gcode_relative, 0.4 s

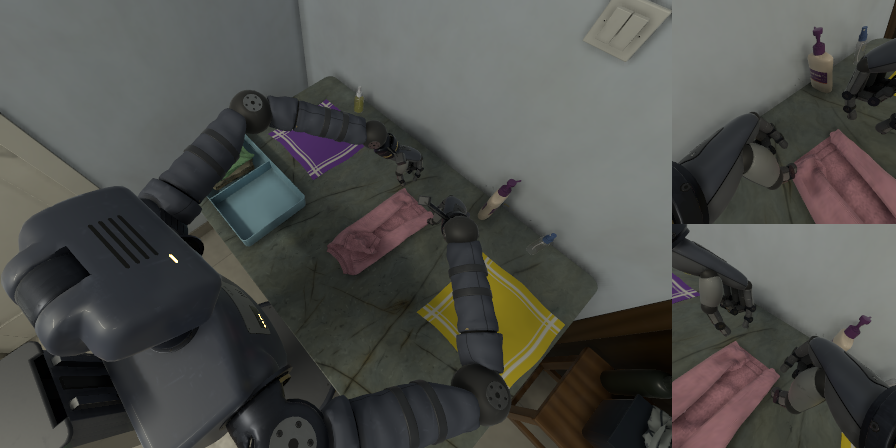R 664 -70 91, -2 31 -95, 98 20 5, 14, tips 15 26 124, 15 67 125, 6 43 75, -10 40 66, -22 39 59. L 703 64 87, -7 -30 -95, -97 26 -1, 14, tips 15 -26 124, 16 -67 125, 6 -43 75, -10 -40 67, -22 -40 59. Base. Camera 189 -203 876, 27 34 -90, 76 -65 -2

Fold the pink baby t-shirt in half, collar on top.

T1 G91 G1 X30.1 Y14.8 Z-24.5 A2.6 B2.7 C-8.9 S14.3
T2 G91 G1 X4.5 Y0.5 Z-19.4 A-3.0 B1.2 C5.7 S14.7
